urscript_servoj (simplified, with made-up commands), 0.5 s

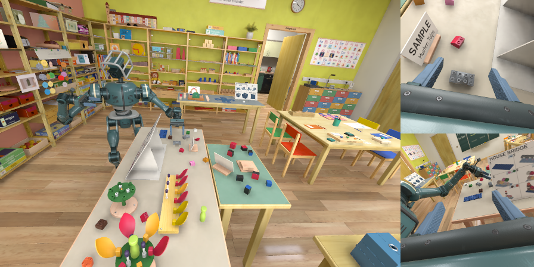R joints 25 47 9 119 -58 72 -26, 392 -191 299, 21 97 -10, 97 -23 -13, 90. L joints 44 39 -17 81 -128 69 -9, 657 349 95, 70 -21 -68, -30 -95 -1, 87. Torso joints 243. Base. Camera 1799 -51 695, -79 42 -44, 43 90 9
right: servoj([0.4381, 0.8289, 0.1571, 2.0846, -1.0129, 1.2550, -0.4539])
right: rq_move(46)
left: servoj([0.7766, 0.6754, -0.3001, 1.4068, -2.2381, 1.2097, -0.1590])
left: rq_move(54)
set_torso([0.243])
set_base([0.000, 0.000, 0.0000])

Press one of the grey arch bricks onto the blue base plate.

left: servoj([0.6681, 0.6426, -0.2935, 1.3516, -2.2568, 1.0754, -0.2204])
left: rq_move(74)
set_base([0.000, 0.000, 0.0002])
